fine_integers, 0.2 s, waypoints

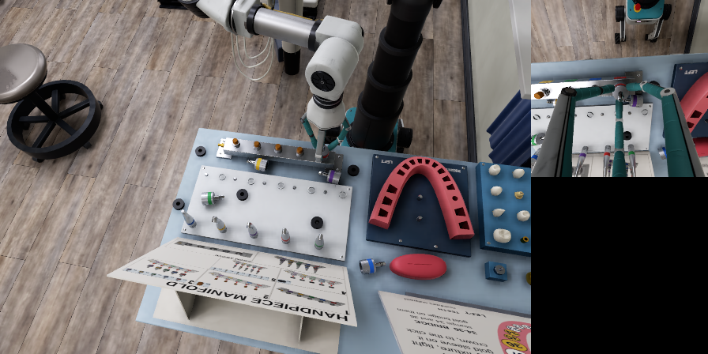R 417 -173 58, 0 0 -100, 53 85 0, 25, tips 0 -17 198, 18 10 199, -17 9 199. Base. Camera 905 -146 868, -42 -17 -89, -22 97 -8
41734,-17294,5831,-8594,-30214,-30,2534,0,-1666,19833,1804,1034,19944,-1740,934,19899,0,0,0

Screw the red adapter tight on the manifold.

41727,-17134,5733,-16930,-26453,-34,1068,0,-218,19359,-647,162,19085,555,70,19098,6,14,2
